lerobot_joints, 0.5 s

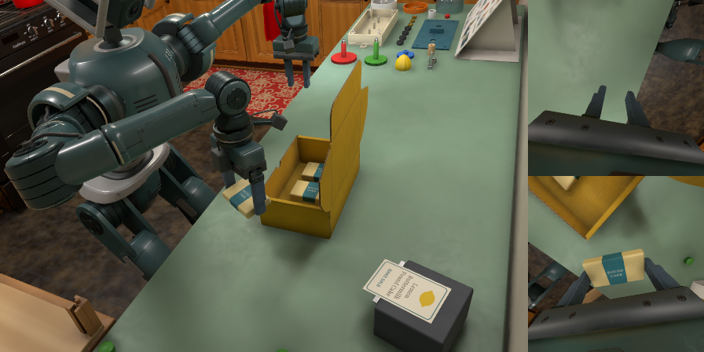R joints 113 45 -99 103 -76 96 -4, 446 -206 142, 2 -7 -100, 88 -48 5, 92. L joints 125 65 -109 121 -71 93 -35, 365 267 137, 1 0 -100, -100 -1 -1, 35. Torso joints 323. Base. Camera 817 -742 675, -41 68 -61, 90 43 -12
{"right_j1.pos": 112.5, "right_j2.pos": 45.0, "right_j3.pos": -98.5, "right_j4.pos": 103.3, "right_j5.pos": -75.7, "right_j6.pos": 96.4, "right_j7.pos": -3.8, "right_grip.pos": 84, "left_j1.pos": 125.4, "left_j2.pos": 64.8, "left_j3.pos": -109.2, "left_j4.pos": 121.4, "left_j5.pos": -71.0, "left_j6.pos": 93.3, "left_j7.pos": -34.9, "left_grip.pos": 32, "t1.pos": 322.6, "forward.pos": 0.0, "left.pos": 0.0, "turn_left.pos": 0.0}

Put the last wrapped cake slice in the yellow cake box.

{"right_j1.pos": 107.7, "right_j2.pos": 21.8, "right_j3.pos": -98.6, "right_j4.pos": 84.7, "right_j5.pos": -79.8, "right_j6.pos": 99.8, "right_j7.pos": -30.6, "right_grip.pos": 82, "left_j1.pos": 125.5, "left_j2.pos": 64.8, "left_j3.pos": -109.2, "left_j4.pos": 121.5, "left_j5.pos": -70.9, "left_j6.pos": 93.3, "left_j7.pos": -34.8, "left_grip.pos": 32, "t1.pos": 322.6, "forward.pos": 0.1, "left.pos": -0.1, "turn_left.pos": 0.0}
